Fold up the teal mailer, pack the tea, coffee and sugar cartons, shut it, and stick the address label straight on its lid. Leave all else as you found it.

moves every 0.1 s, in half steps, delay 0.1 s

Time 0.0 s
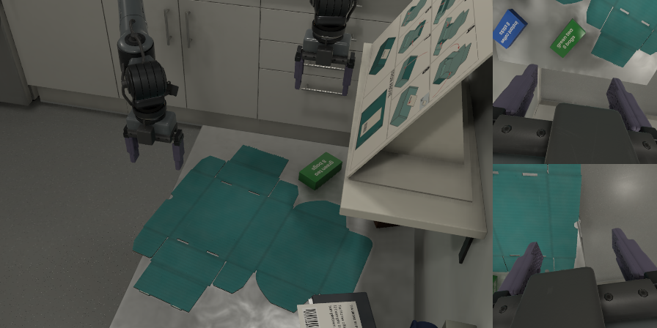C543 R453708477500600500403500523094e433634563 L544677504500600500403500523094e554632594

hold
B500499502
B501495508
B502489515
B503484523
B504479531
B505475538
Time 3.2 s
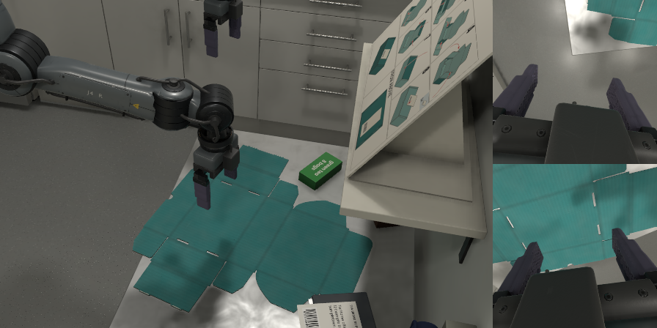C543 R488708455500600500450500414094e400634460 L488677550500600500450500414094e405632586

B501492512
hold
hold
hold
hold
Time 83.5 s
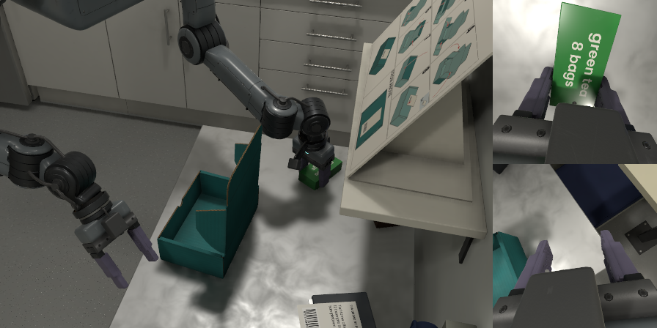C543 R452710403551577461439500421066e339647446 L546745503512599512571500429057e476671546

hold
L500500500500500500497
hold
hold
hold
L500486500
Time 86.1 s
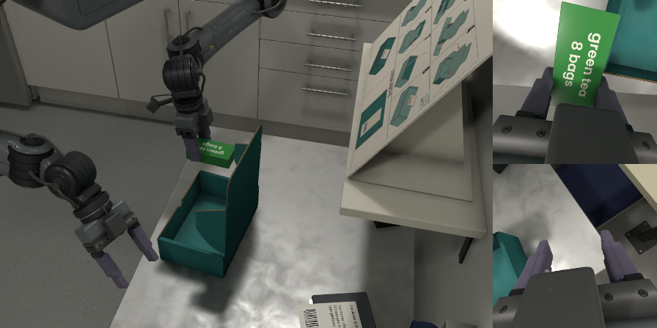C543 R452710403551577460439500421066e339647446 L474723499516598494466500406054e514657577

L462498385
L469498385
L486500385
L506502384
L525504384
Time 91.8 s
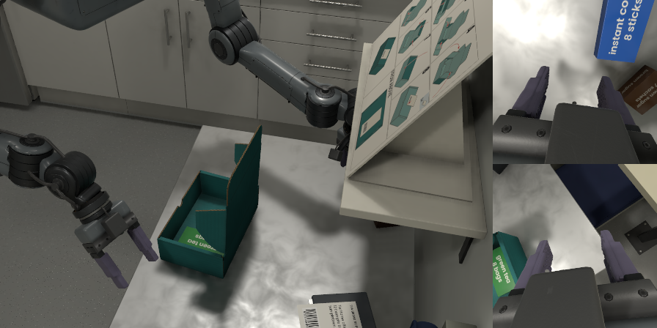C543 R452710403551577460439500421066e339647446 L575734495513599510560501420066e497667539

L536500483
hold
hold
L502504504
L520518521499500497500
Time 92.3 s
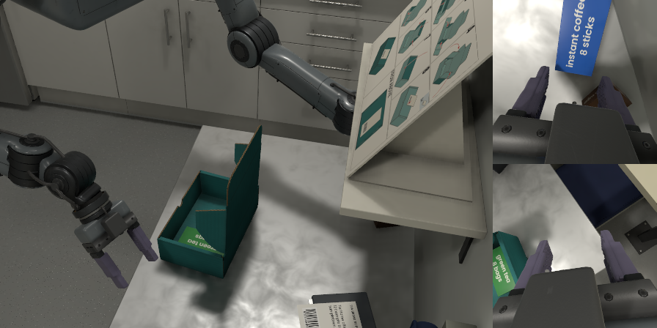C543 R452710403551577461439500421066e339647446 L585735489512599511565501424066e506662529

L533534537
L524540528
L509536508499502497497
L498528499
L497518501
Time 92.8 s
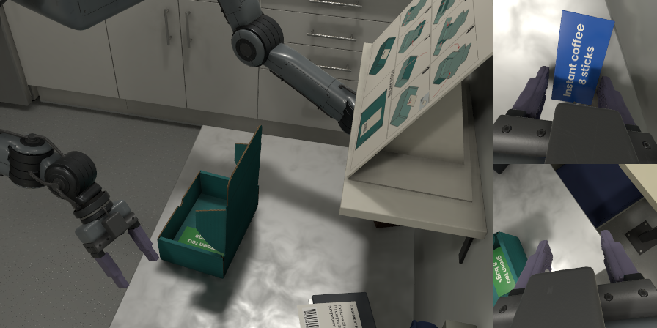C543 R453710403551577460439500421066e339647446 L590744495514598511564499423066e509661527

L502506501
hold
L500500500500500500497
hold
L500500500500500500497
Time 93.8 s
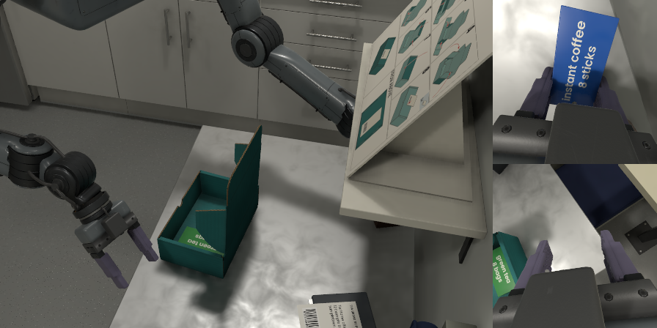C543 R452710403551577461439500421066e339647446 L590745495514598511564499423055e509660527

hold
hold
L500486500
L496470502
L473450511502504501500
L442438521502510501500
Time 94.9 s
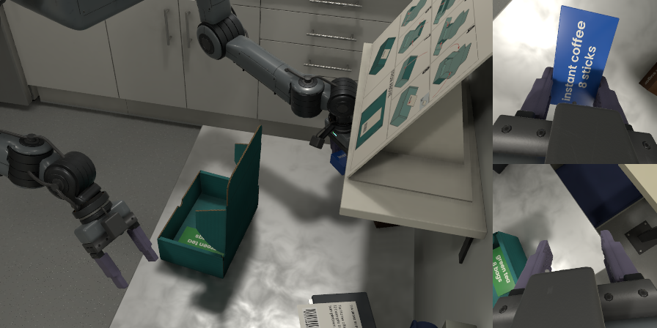C543 R452710403551577461439500421066e339647446 L562733504517598508544500410054e487670552

L379498539500532500500
L379494539502532501500
L383486541502532501500
L385480541499532502500
L384478540499532502500
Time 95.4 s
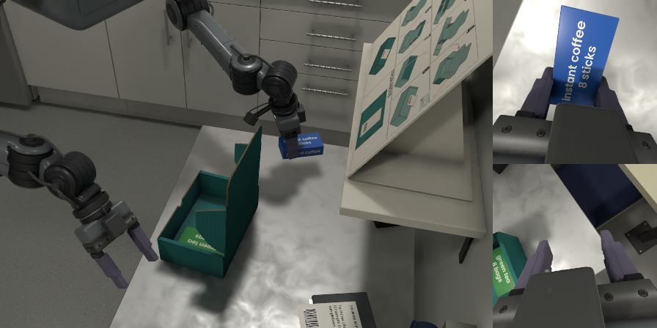C543 R453710403551577461439500421066e339647446 L528730516518598503514500401054e465666579

L383478534500532500500
L389478524500532500500
L415484505500524500500
L441492487502516501500
L456496475502514501500
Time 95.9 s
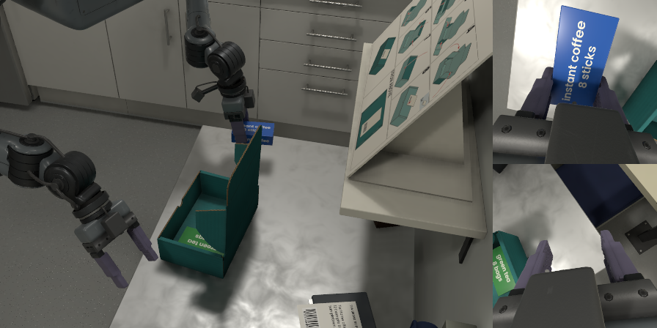C543 R452710403551577461439500421066e339647446 L500725522518598497487500401054e469653604

L455496474500512500500
L455496474500512500500
L460498470502514501500e610502444
L460498463502514501500e589500440
L458496459500514500500e569504433
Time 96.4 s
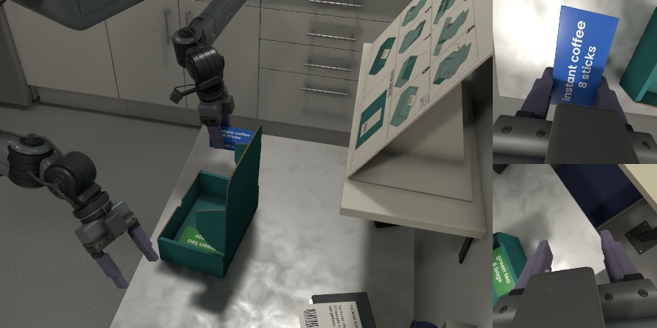C543 R453710403551577460439500421066e339647446 L487724515517598496474501403054e504653595

L456496454500514500500e546512432
L449498429500510500500
L446498401499506502500
L454496379
L468500379
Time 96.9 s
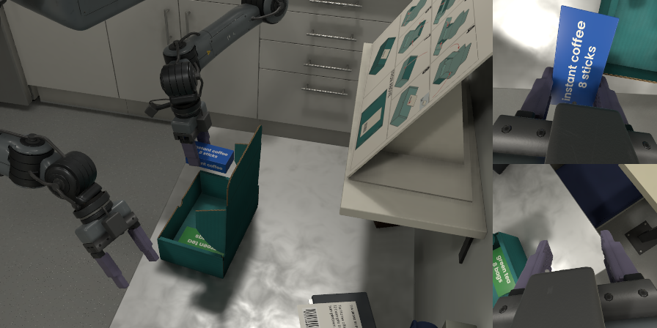C543 R453710403551577460439500421066e339647446 L473724496517598494465500406054e514659572

L518502394
L565506418
L558506457
hold
L506500499
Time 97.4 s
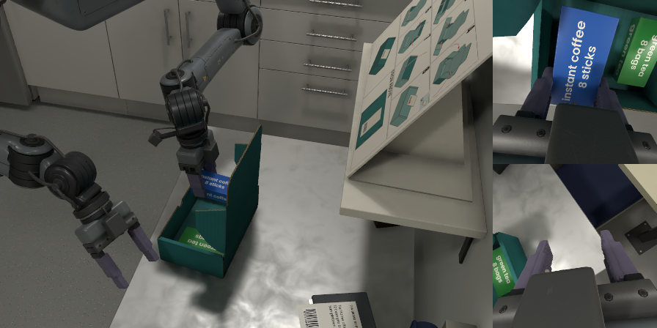C543 R453710403551577461439500421066e339647446 L480725475516599495465500406054e499668559

hold
L503502499499500497500
L504526498
L508552496
L507562500
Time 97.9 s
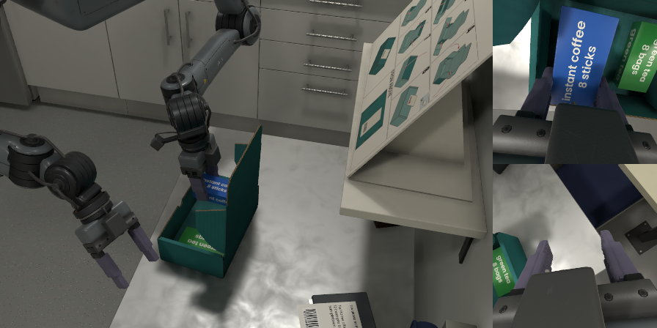C543 R453710403551577461439500421066e339647446 L481729474517598494465501406054e498668560

L511562502
L511554505
L507542507
L504528505
L502516501500500500507
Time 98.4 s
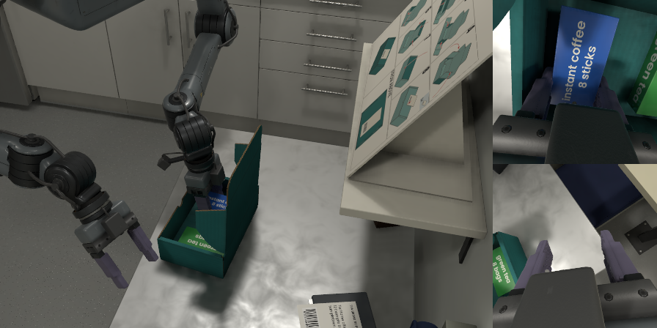C543 R452710403551577461439500421066e339647446 L483744475517598494465501406054e484670563

L500508500
hold
hold
hold
hold
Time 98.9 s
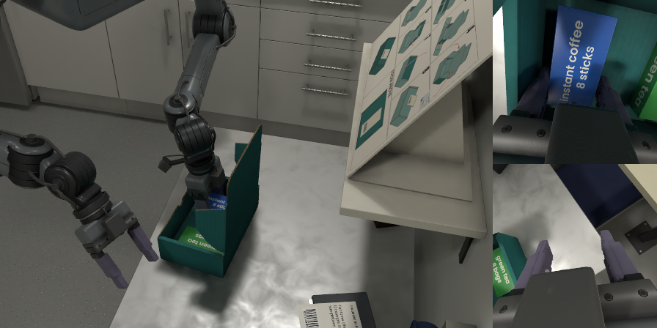C543 R453710403551577461439500421066e339647446 L483745475517598495465501406061e482670563

L498468499
L494432498
L487408498
L479404510500500500516
L479430556
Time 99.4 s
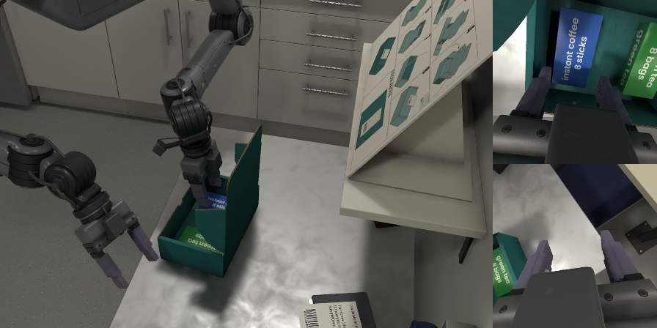C543 R453710403551577461439500421066e339647446 L481729475517598494465500406061e493669561

L488464603
L511488626
L535500620
L542506588e484468603
L540506556e452488581
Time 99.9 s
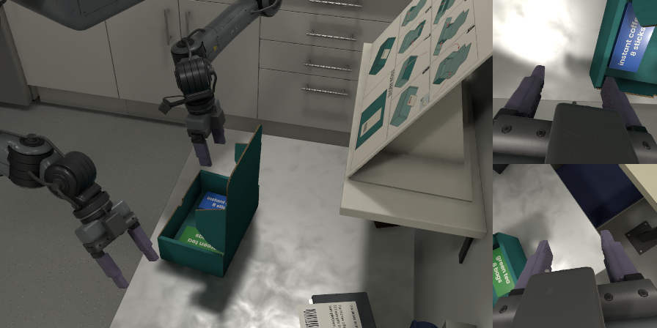C543 R453710403551577461439500421066e339647446 L484722503517598494465500406077e512658579

L537506537500500500500e427496572
L540508537e400498570
L543508529500504500500
L544510513500510500500
L548512504501514498500
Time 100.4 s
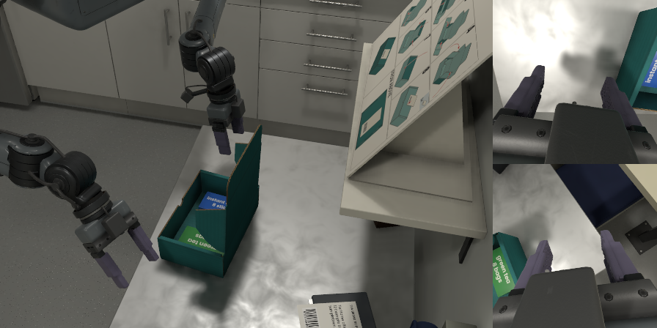C543 R453710403551577461439500421066e339647446 L495724513516599494462500407077e486655599

L552512501501516498500
L553512504503516499500
L557514498502520501500
L588518480502530501500
L611524464503538502500
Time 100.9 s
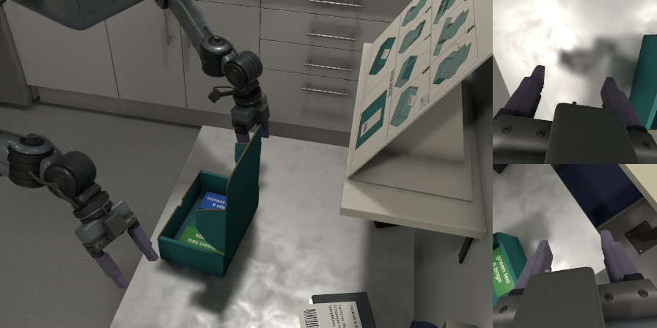C543 R452710403551577461439500421066e339647446 L511728512514599492446501416077e454659591

L622524455503540502500
L623520453503542502500
L618514450503542502500
L616508443503542502500
L617504437503542502500
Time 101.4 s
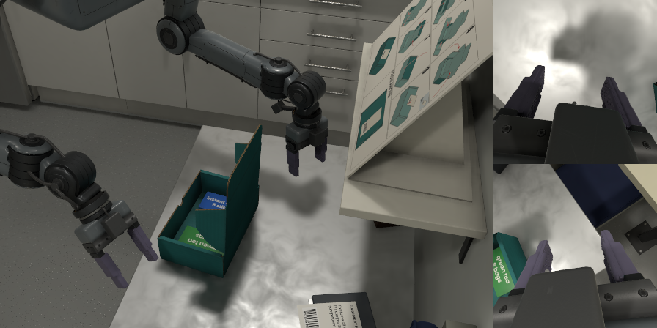C543 R452710403551577460439500421066e339647446 L544733499507599491417501444077e462670557

L616502436503542502500
L616502436503542502500
L613502436502538501500
L613500436502530501500
L599502443502520501500
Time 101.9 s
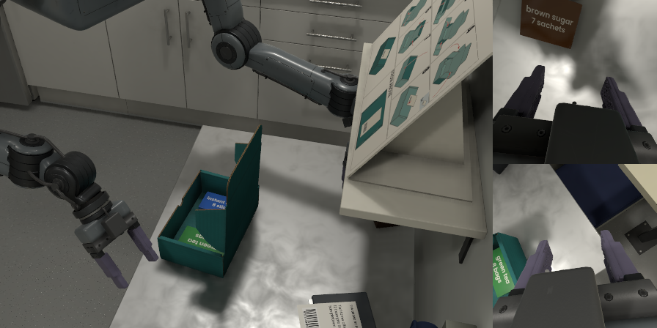C543 R452710403551577460439500421066e339647446 L576734481501600492402500480077e497667535

L557500469500510500500
hold
hold
hold
hold
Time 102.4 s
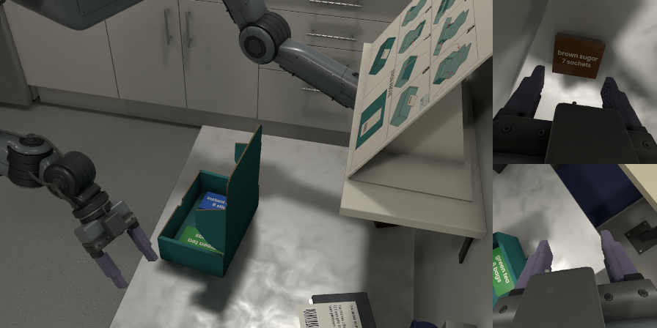C543 R452710403551577461439500421066e339647446 L586735475500600493401499487077e513658527

L502502497
L503518478
L506534463501498498500
L506538473
L503536492501500498497
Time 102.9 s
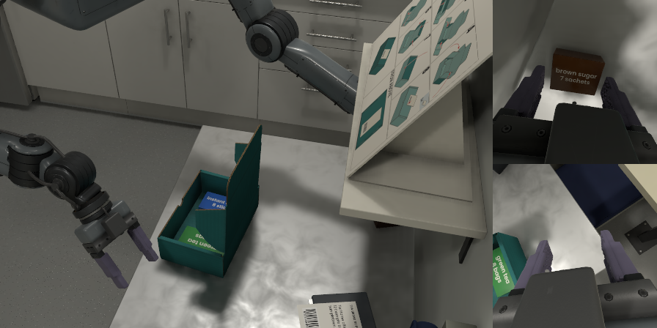C543 R453710403551577460439500421066e339647446 L587740469501600493401500486077e517655524

L499528502
L500518500
hold
L500502500
hold
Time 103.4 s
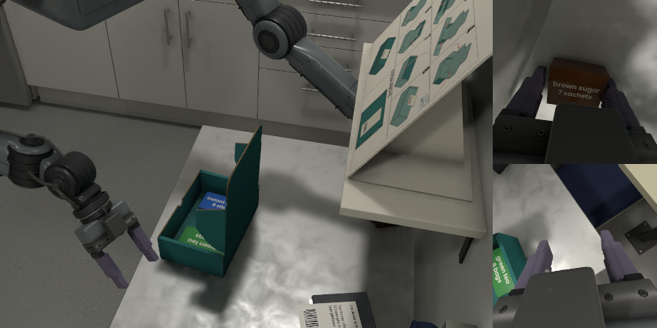C543 R453710403551577461439500421066e339647446 L587745469502600493401501486074e521651521

L499500502500500500497
hold
L500500500500500500497
hold
L500500500500500500497
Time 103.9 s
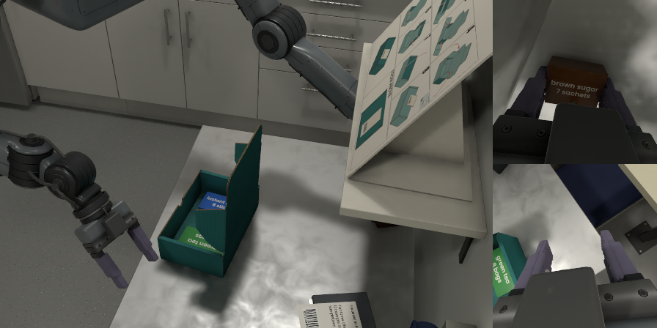C543 R452710403551577461439500421066e339647446 L587745469502600493401501486068e520651521

hold
L500500500500500500497
hold
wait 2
L500486500
L497470501
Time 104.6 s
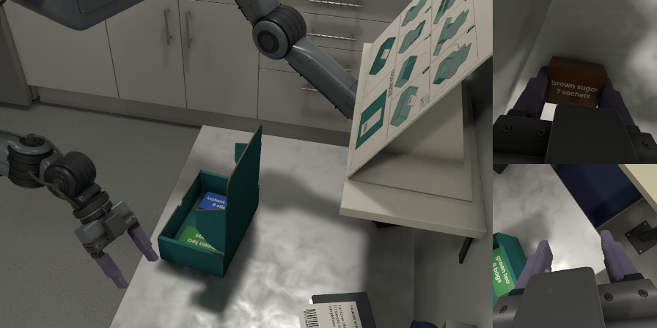C543 R452710403551577461439500421066e339647446 L587745469502600493401501486065e521651521

L479454513
L460442526499502502500
L435458543499508502500
L413482557500512500500
L400498565502514501500
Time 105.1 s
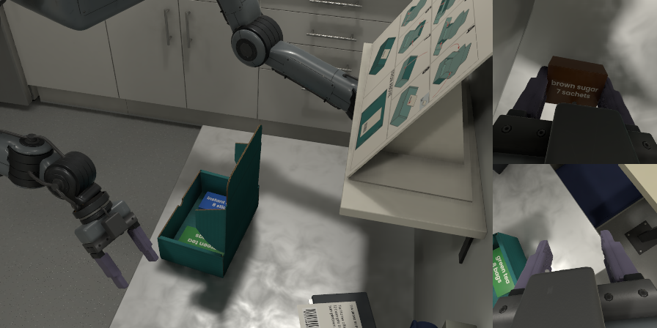C543 R453710403551577461439500421066e339647446 L579733475501600493401501489065e506663530

L398502569502514501500
L399502567500514500500
L399502567500516500500
L396500565502516501500
L397496563502514501500
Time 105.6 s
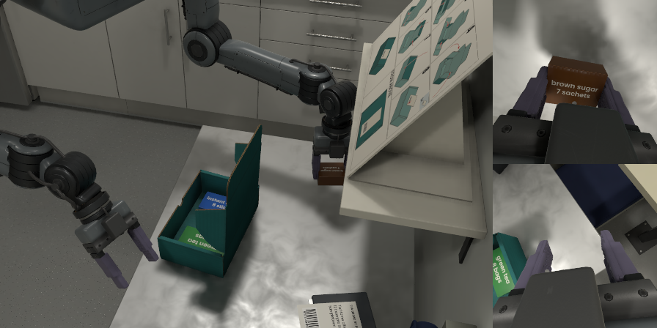C543 R453710403551577461439500421066e339647446 L551733493501600493400501503065e476671546

L395492555499514502500
L393486548499514502500
L391482540502514501500
L389478536502514501500
L388478533500514500500
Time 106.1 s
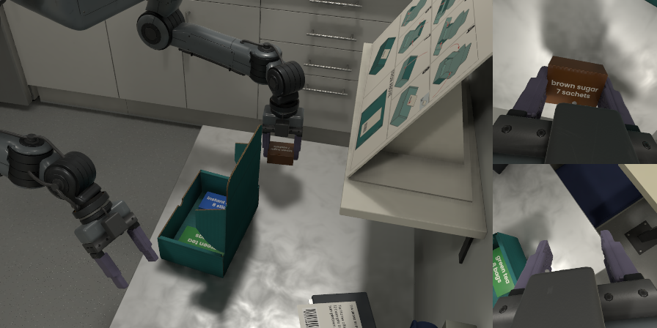C543 R452710403551577461439500421066e339647446 L522729508500600493401501516065e448667560

L388480526500514500500
L392482499499516502500
L394486467499516502500
L404492438499512502500
L419496419502508501500
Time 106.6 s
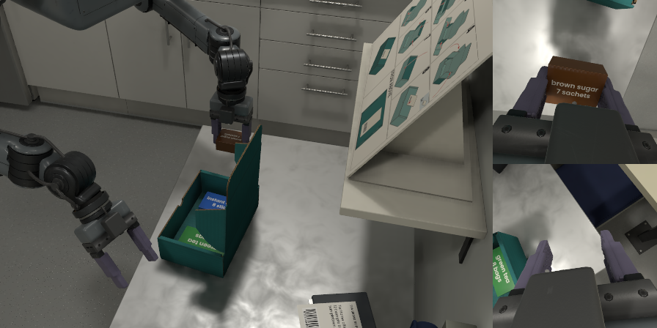C543 R452710403551577461439500421066e339647446 L490724510499600493405501531065e445657588

L437500400502506501500
L455502388
L474502381
L491502381
L516504383
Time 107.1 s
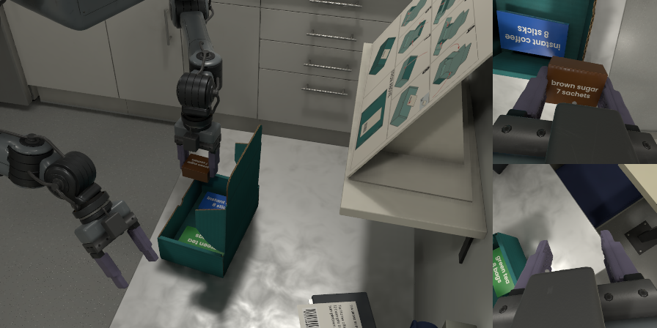C543 R452710403551577460439500421066e339647446 L474723483498600494406500535065e466668576

L536506389
L532504425
L515500471
L503500499
hold
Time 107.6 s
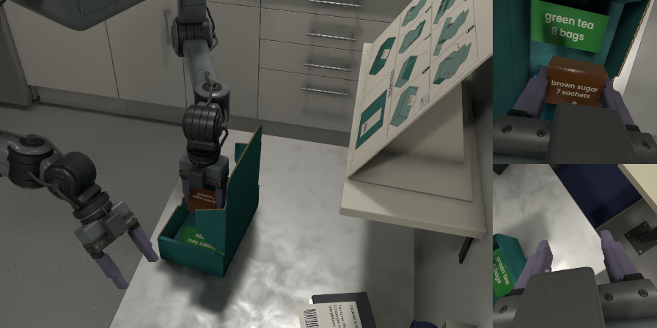C543 R453710403551576460439500421066e339647446 L480724460498600494406500535065e469671552

hold
L499520502498500499500
L498546506
L500560507497500501500
L501562503
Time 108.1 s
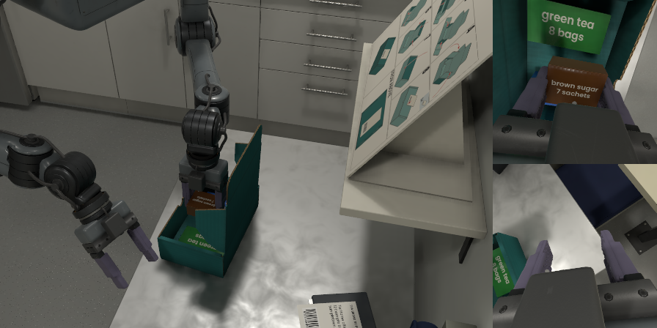C543 R452710403551577461439500421066e339647446 L479731461498600493406501535065e473671554

L502556501500500500500
L500544500
L500530500
L500518500500500500507
L500510500
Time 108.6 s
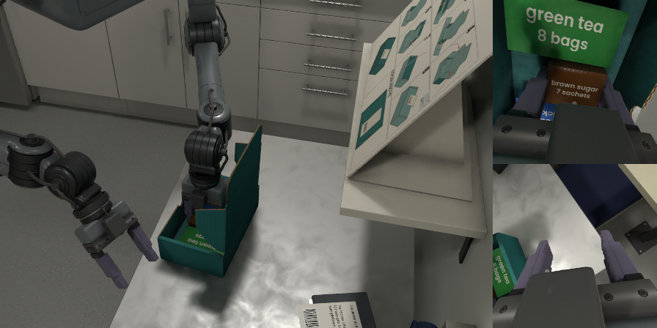C543 R452710403551577461439500421066e339647446 L479743461498600493406501535065e477671553

hold
hold
hold
hold
L500466500
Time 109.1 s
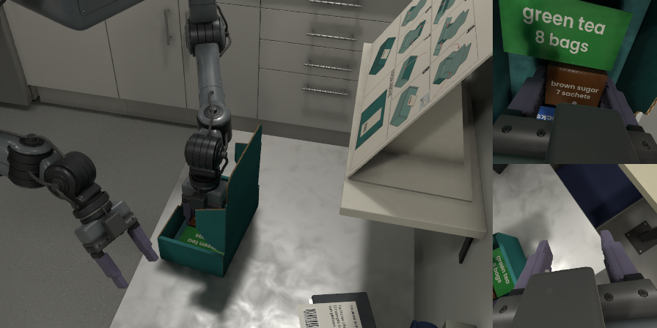C543 R452710403551577461439500421066e339647446 L479745461498600493406501535072e478671553

L499428502
L491410503
L484406506499500502500
L476424515493500503500
L468452522489500505500
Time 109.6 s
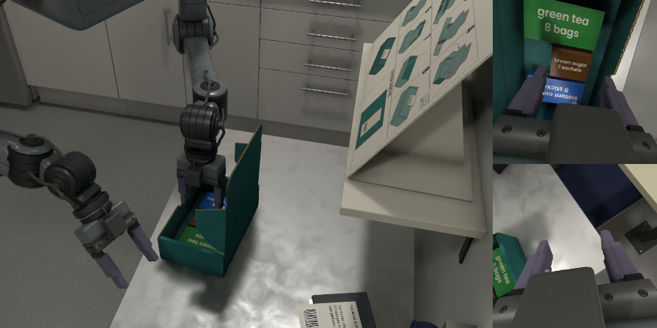C543 R452710403551577461439500421066e339647446 L477724462497600491406501535072e470671555

L478478519492502504500
hold
L501498498500500500500
L501500498
B499499501
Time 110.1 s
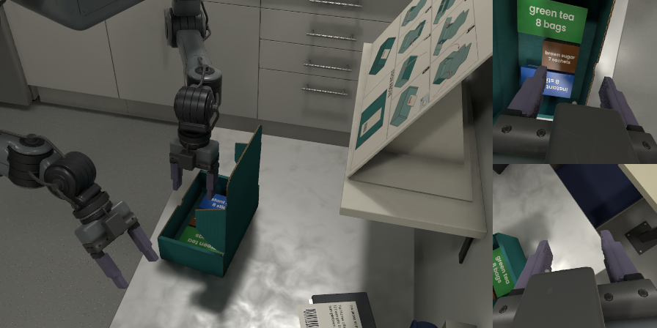C543 R453710403551577461439500421066e339647446 L474719465495599487406500535072e465670561

B493495507
B483487519
B472478532
B463471542
B458466549
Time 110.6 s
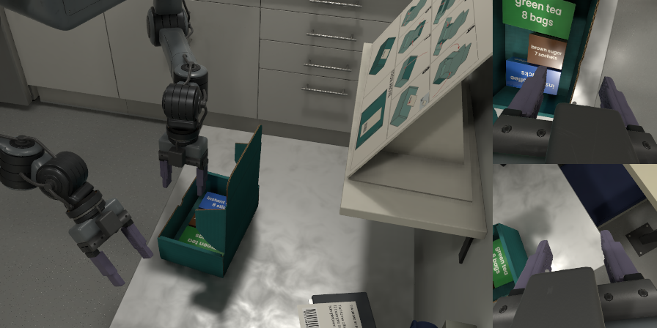C543 R449710405553577464444500417066e334647441 L465720468496599487404500529072e453670563

B456464552
B457465551
B461468546
B467474538
B477482527
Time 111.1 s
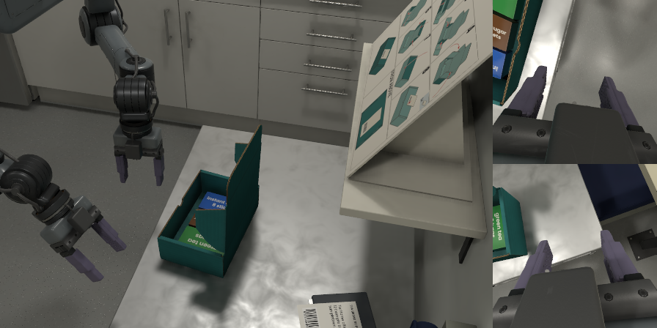C543 R437710408559577475461500408066e318647423 L441720474498599486400500510072e412670564

B489492514
hold
hold
hold
hold
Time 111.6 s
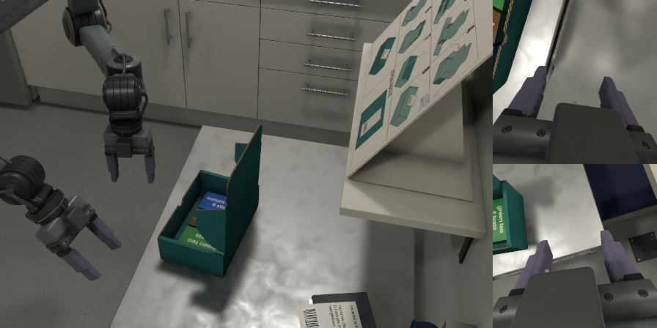C543 R437710409560576477465500406066e315647417 L438719475499599486400500506072e401670564

hold
hold
hold
R505502503502500501528 L505494496499500497483
R536514522511500512500 L530460481499504480500
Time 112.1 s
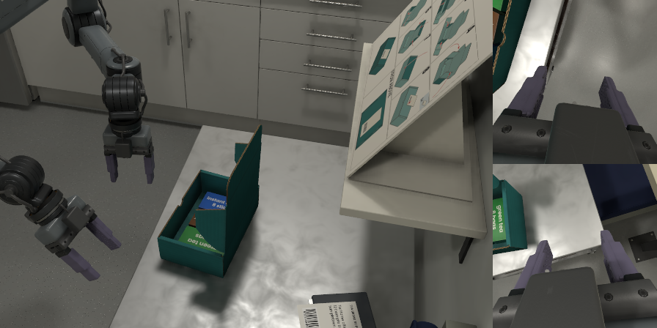C543 R436710409560577477465500406066e315647417 L438719475499599486400500506072e401670563

R571528541520498523500 L557424466497508462500
R591530547523498527500e622590551 L575410461497510454500
R586534548521498529500 L572412462497510454500
R568550546519498525500 L568416459497510454500
R555562537515498517500 L576420459497510454500
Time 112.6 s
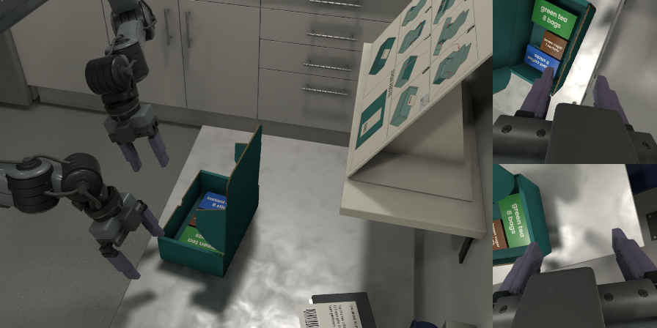C543 R455719420542591493465509407094e340665427 L454699465535592482408537513055e432669563

R531542518508498510500 L580422457496510456500
L580424457496510456500
L581426458497510454500
L583426459497510457500
L586426459498508467500
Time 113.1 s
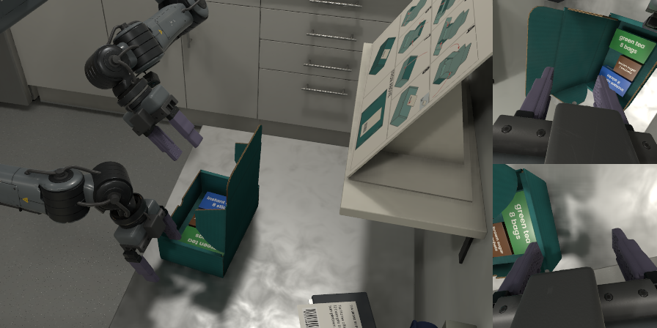C543 R461726424536593498465512407094e353669432 L476677453569568474435573519055e466653551

L577432461498506477500
L546458475
hold
L499500502
hold
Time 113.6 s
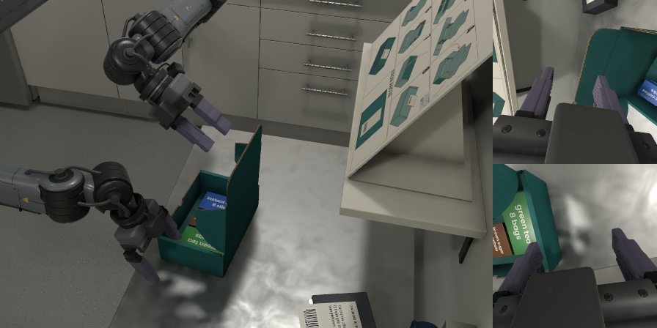C543 R461726424536593498465512407094e353669433 L489665447576558471446582521055e477642545

hold
hold
R500500500
R501498498 L501500498
hold
R501500498
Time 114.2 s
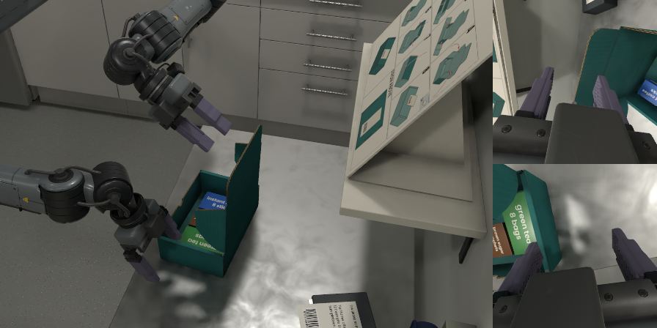C543 R461726424536593498465512407094e353669433 L490665447576558471446582521055e477642546

hold
hold
R497512501 L539488485497500491500
R497524501 L575480471492500483500
R500526500 L582496471495500487500
R497522501 L563524478
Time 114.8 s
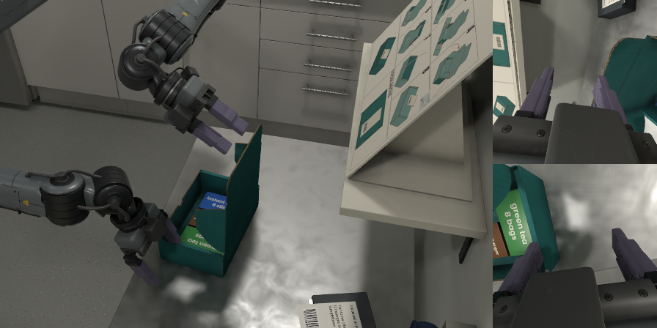C543 R461729424536593498465512407094e353669431 L500663442581550469453586518055e483633543

R492516502 L529536489
L502536501
L480528508
R493512503498500503500 L469518510
L457522514
